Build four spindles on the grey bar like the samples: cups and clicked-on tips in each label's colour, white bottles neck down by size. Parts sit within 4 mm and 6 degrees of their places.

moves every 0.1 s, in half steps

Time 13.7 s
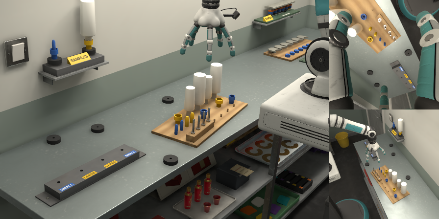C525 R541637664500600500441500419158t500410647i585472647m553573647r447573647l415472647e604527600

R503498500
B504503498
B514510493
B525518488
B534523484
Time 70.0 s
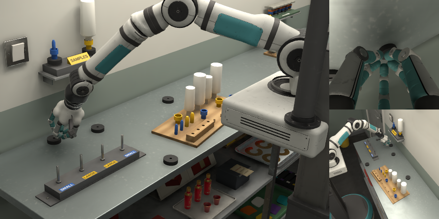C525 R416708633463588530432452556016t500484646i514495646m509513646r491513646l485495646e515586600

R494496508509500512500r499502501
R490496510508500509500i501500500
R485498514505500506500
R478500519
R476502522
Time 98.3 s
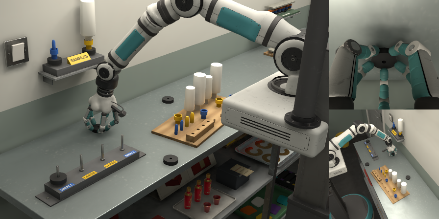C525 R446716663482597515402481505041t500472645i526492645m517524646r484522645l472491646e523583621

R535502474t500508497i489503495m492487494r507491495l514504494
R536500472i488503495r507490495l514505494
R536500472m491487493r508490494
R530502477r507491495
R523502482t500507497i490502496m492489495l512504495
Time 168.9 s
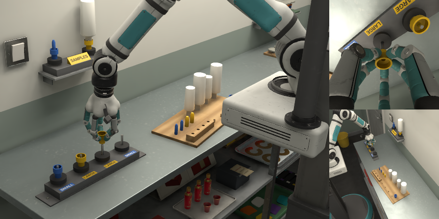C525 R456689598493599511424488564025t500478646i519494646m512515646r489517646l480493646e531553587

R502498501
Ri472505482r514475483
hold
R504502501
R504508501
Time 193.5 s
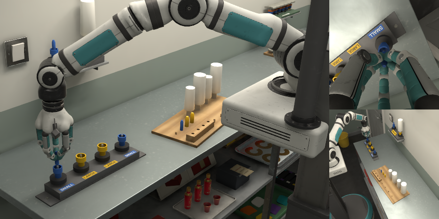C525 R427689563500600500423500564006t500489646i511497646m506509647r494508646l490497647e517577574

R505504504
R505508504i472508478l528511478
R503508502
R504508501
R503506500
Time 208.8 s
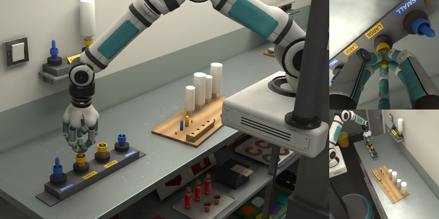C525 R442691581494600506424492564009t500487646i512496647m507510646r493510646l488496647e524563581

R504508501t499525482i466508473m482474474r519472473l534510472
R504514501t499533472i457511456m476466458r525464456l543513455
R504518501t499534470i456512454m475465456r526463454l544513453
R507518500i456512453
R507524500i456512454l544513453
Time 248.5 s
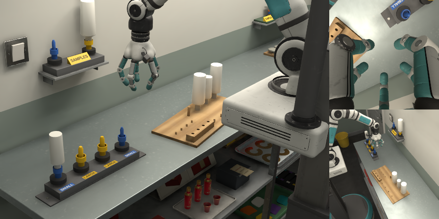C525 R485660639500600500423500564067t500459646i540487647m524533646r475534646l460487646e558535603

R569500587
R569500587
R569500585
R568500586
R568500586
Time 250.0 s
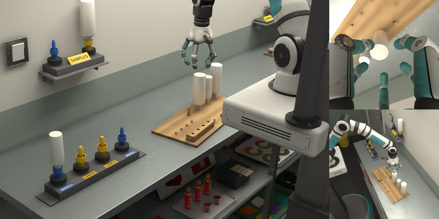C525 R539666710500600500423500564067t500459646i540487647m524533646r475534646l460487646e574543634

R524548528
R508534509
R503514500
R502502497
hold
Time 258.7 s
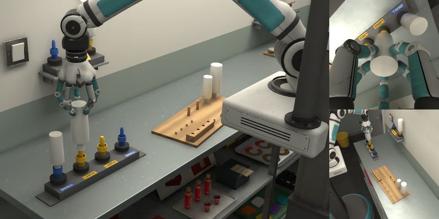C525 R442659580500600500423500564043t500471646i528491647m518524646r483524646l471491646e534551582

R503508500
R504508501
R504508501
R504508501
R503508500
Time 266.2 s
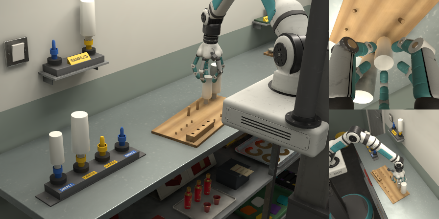C525 R550688727500600500434500575055t500465646i533489646m521529646r479528646l466489646e575560652

R501516498
R501506498t500505500i496501500r503497500l505501500
Rt500505500i496502500m498497500r503497500l505501500
Rt500505500i496502500m498497500r503497500l505501500
Rt500505500i496502500r502497500l505502500
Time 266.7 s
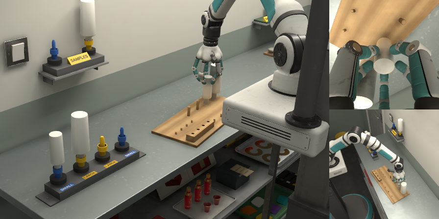C525 R550690727500600500434500575042t500473647i527491646m518525646r483524646l473491647e575561653

Rt500505500i496501500m498497500r502497500l505502500
Rt500505500i496501500m498497500r502497500l505502500
Rt500505500i496501500r502497500l505501500
Rt500499500i496501500m498497500r499500500l505502500
Rt500502499i499500499m499499500r501498499l502501499
Rt500508496i491503496m495493496r506491496l510503495
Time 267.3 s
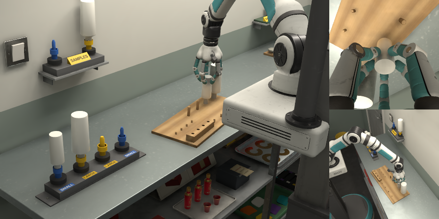C525 R550690727500600500434500575036t500477647i524492647m516522647r484522647l477493647e575561653

R500496497t500514493i484506491m490486492r511484491l518506490
R500472497t500517491i479507488m487482488r514481488l523507486
R501444498l522507487
R501416496t500515492
R496400489t500513493i482506490m489484490r511483490l518506489
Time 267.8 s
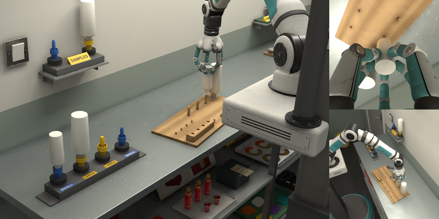C525 R550676727500600500434500575033t500479646i522493646m515521646r486521646l479493646e576556649

R482398474t500515492i480507489m487483489r512481488l520507488
R470408457
R457430437500498500500
R448452423500496500500m488482489
R441474413500496500500
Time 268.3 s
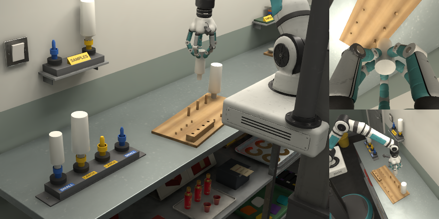C525 R539657711500600501433499574033t500479646i522493646m515521646r485521646l479493646e576542634

R439486411499496502500
R439492411497494500500
R440492410
R440492410500496500500
R440492410
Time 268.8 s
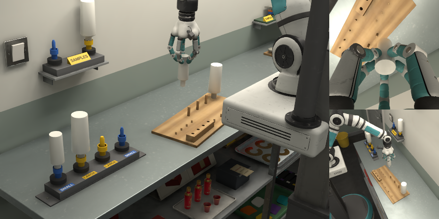C525 R521655687500600501430500571033t500479646i522493646m515521646r485521646l479493646e572535620

R439492411499496502500
R439492411
R441492413499496502500
R441492413
R442494411497496500500
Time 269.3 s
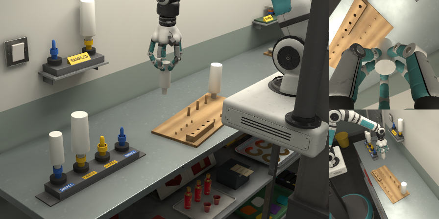C525 R504654662500600501428500569033t500479646i522493646m515521646r485521646l479493646e569532609

R439492411
R438490413500496500500
R441492413
R442492411499496502500
R441492413499496502500
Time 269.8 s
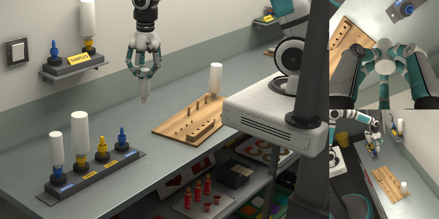C525 R486652637500600501425500566033t500479646i522493646m515521646r485521646l479493646e563532601

R441492413499496502500l520508488
R442494414499496502500
R449506424
R459522439499498502500
R476540462
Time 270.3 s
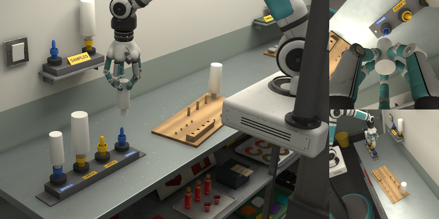C525 R471655616500600501424500564033t500479646i522493646m515521646r485521646l479493646e555535595

R490548483
R499534494
R501512498
R503500500
R504498501
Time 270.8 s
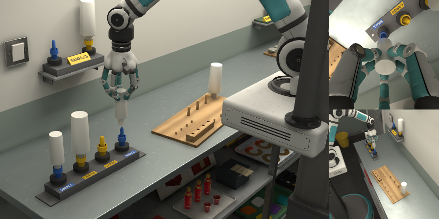C525 R470661615500600500423500564033t500479646i522493646m515521646r485521646l479493646e550538595

R504498501
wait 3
R504498501i481508489m488482488r511480488
R506498502
hold
R503496502
hold
hold
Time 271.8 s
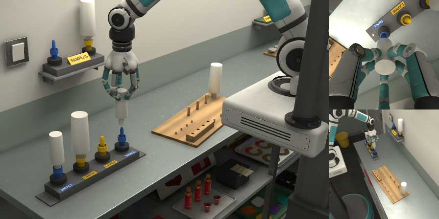C525 R471661616500600500423500564033t500479646i522493646m515521645r485521646l479493646e551538596

R504500498
R506504499
R506508499
R506508499
R504508498t500514493r512481488l520509488
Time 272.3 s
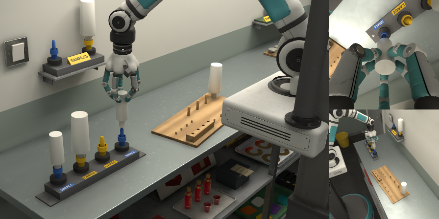C525 R471664615500600500423500564033t500479646i522493646m515521645r485521646l479493646e550538596

R503508500
R504510501
R504508501
R503508500
R503508500
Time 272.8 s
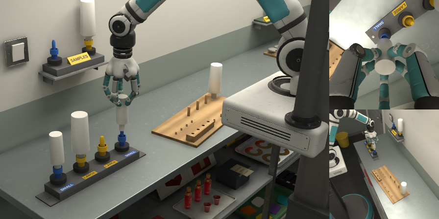C525 R471667615500600500423500564033t500479646i522493646m515521645r485521646l479493646e548539596

R503508500
R503508500
R503510500
R504510501
R504508501
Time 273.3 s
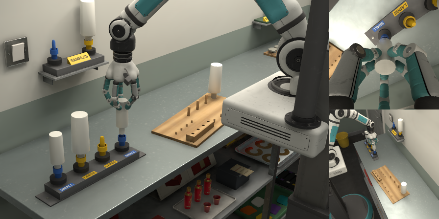C525 R471670615500600500423500564033t500479646i522493646m515521645r485521646l479493646e547540596

R503508500
R503508500
R503508500
R504508501
R504508501
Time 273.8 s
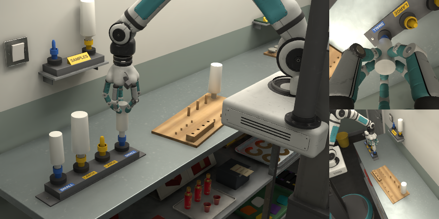C525 R471673615500600500423500564033t500479646i522493646m515521645r485521646l479493646e545542597

R503510500t500513493i482507490m490483490r511482489l518509489
R503508500t500506497i492503496m495492496r505492496l508504496
R503504500t500499500i500500501m499500500r500500501l500500501
R503502500i501500500m500501500r499500500l499500500
Rr499500500
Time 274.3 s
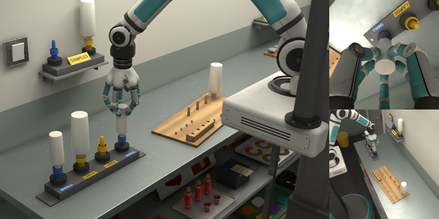C525 R471675615500600500423500564036t500477646i524492646m516523646r484522647l477492647e544543597

Rt500500499i501500499m501500499r500500499l500500499
Rt500498499i502500499m501501499r499501499l499500499
Rt500493500i506498500m504504500r497505500l494498500
Rt500491501i507498501m505507501r495506500l491497500
Rt500493501i505498501m504505501r496505500l493498500
Rm501502500r499501500l497499500
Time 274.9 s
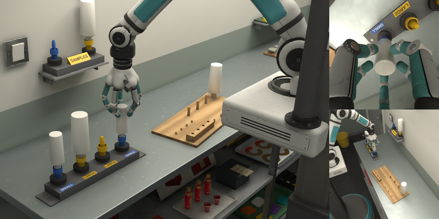C525 R471675615500600500423500564051t500469647i530490646m520528646r480528646l470490646e544543597

Rm499499500
R504480501r501498500
R504454501m499498500
R508438509
R517436520t500499500i502500500m500500501r500501500l499500500
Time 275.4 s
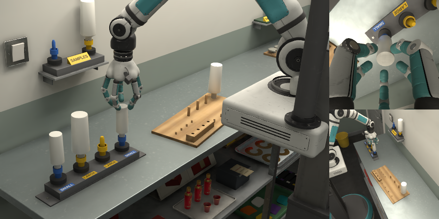C525 R472667616499600500423499564049t500468647i530490646m519527646r481526646l469490646e549539596

R533448545t500495500i505498500m502503501r497504501l495498500
R549464567t500492500i508497500m504506500r495506500l492497500
R558480582t500492500i508497500m505506500r495506500l492497500
R562490584
R563496585
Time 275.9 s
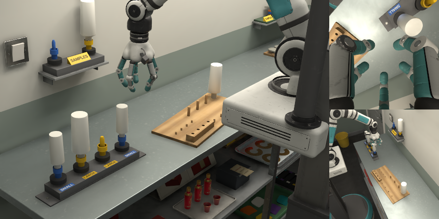C525 R484658634499600500424500564065t500459647i539487646m524532647r476532646l461487646e559534601

R563500585i501500500
R562502587m500501500
R562500587
R563500585
R563500585
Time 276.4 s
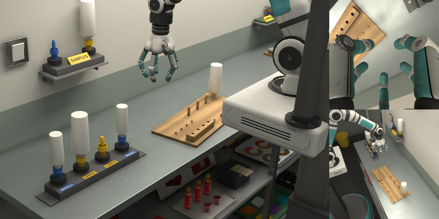C525 R501659658499600500423500564067t500459647i540487646m524534647r476533646l460487646e565533609

R563500585
R563502585
R560502586
R560500586
R563500585
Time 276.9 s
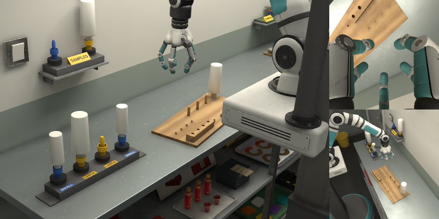C525 R518660682499600500423500564067t500459647i540487646m524534647r476533646l460487646e570535619

R563500585
R560500586
R562502584
R562502584
R562500584
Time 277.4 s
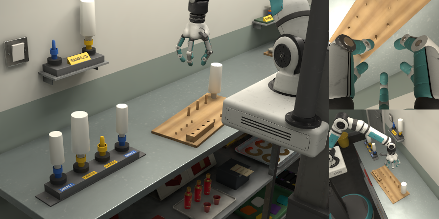C525 R535660706499600500423500564067t500459647i540487646m524534647r476533646l460487646e574541631

R562500584
R560500586
R560502586
R562506584
R560516580
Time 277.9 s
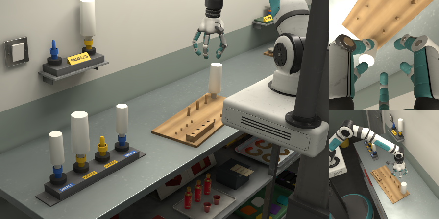C525 R552661730499600500423500564067t500459647i540487646m524534647r476533646l460487646e579550645

R555528574
R541540556
R523548530
R510536510
R503516500
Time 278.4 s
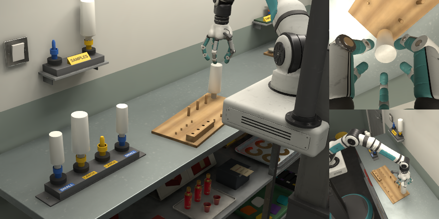C525 R561672743500600500423500564067t500459647i540487646m524534647r476533646l460487646e582562655

hold
hold
hold
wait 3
R499498494
hold
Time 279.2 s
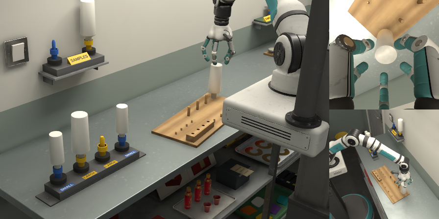C525 R561673743500600500423500564067t500459647i540487646m524534647r476533646l460487646e581562655

hold
R500500497
R497512498
R494524498
R496530499
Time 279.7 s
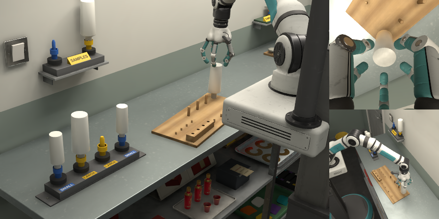C525 R560676743500600500423500564067t500459647i540487646m524534647r476533646l460487646e581563656

R498530499t500502500i499500500m499498500r501499500l501501500
R500526497t500505500i496501500m497496500r503497500l504502500
R501516496t500505500
R501506496t500505500i496502500m497496500r503497500l504501500
Rt500505500i496502500m497496500r502497500l504501500
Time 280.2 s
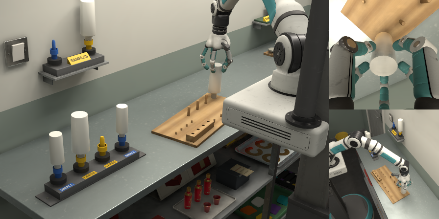C525 R560682743500600500423500564058t500464647i536488646m522530647r478531646l464489646e580566658

R501498498t500505500i496501500m497496500r502497500l504501500
Rt500505500i496501500m497496500r502497500l504501500
Rt500505500i496501500m497496500r502497500l504501500
Rt500505500i496501500m497496500r502497500l504501500
Rt500500499i496501500m500499500r502497500l504501500
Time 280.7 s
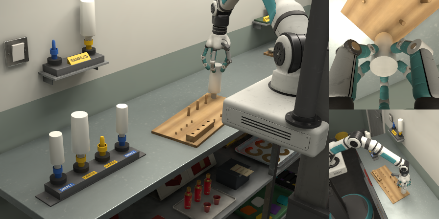C525 R560682743500600500423500564047t500470647i531490646m519526647r481527646l469490647e580566658

Rt500499499i496501500m500500499r499500500l499500500
Ri496502500m500500499l499500500
Rt500502500i499501500m498498499r501499500l502501499
Rt500508497i491503496m493490496r507491496l511504496
Rt500513495i484505492m488483492r512484493l520506492
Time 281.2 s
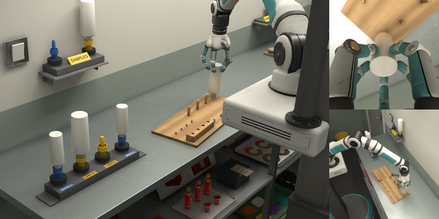C525 R560682743500600500423500564045t500471646i527491646m518524646r481526646l469490646e580566658

Rt500516493i478507489m485480489r514481489l524507489
Ri479507489l523507489
Ri480507489
Rm486482489
hold
R500494497
R500472497
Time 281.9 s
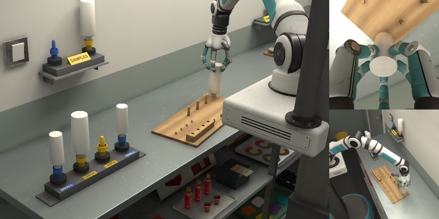C525 R560681743500600500423500564043t500471646i526491646m518523646r482525646l470490646e580566658

R500442497
R499414494
R496398489
R484396475
R471404458
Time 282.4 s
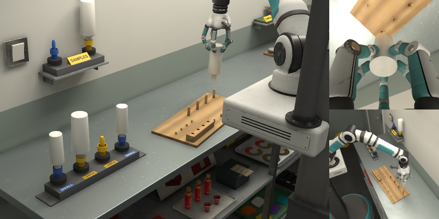C525 R557657739500600501424499564043t500471646i526491646m518523646r482525646l470490646e581555650

R459422439498498499500
R450444424
R441464415
R439476411
R439480409
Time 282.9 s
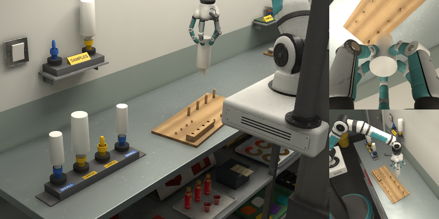C525 R542646718500600500423500564043t500471646i526491646m518523646r482525646l470490646e578541634

R438482410
R439482411
R439482411
R439482411
R439484411i481507490m485483489l523506489
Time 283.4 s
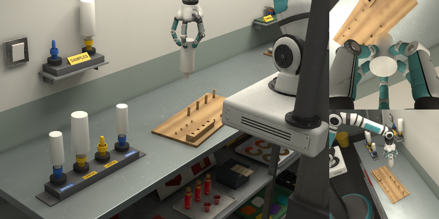C525 R524641693500600500423500564043t500471646i526491646m518523646r482525646l470490646e575533619

R439484411
R441482413
R441482413
R439482411
R439482411
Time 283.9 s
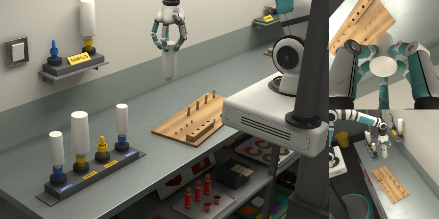C525 R506637668501600500423500564043t500471646i526492646m517524646r481524646l470490646e574530607

R441482413
R441482413
R441484413
R441482413
R441482413t500516493i481506491r514483490
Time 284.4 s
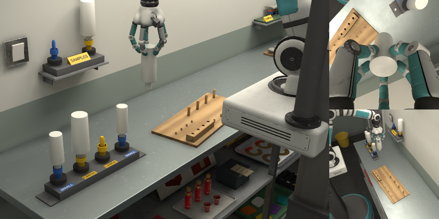C525 R489633644500600500423500564043t500471646i526492646m517524646r481524646l470490646e571529600

R441482413
R442484414
R441482415
R441484413
R441488413
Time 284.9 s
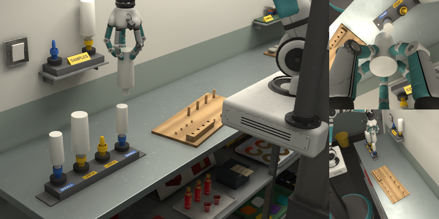C525 R471629619500600500423500564043t500471646i526492646m517524646r481524646l470490646e564530594

R442498414
R444518418
R448542426
R462568444
R476584462
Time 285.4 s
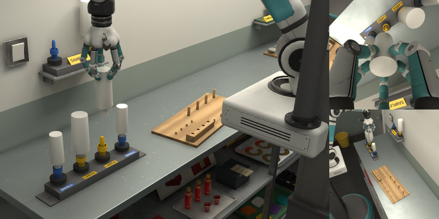C525 R457641600501600500423501564043t500471646i526492646m517524646r481524646l470490646e551537589

R490582480
R500566493
R503536500
R503512500i481505491m486482489r515483490
hold
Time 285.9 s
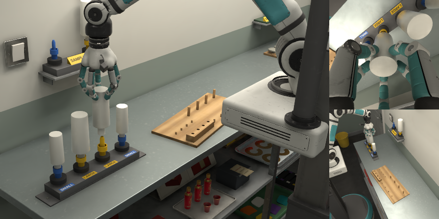C525 R456654598500600500423500564043t500471646i526491646m517523646r482525646l470490646e545541589

R504498501
hold
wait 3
R504496501
R506496502
hold
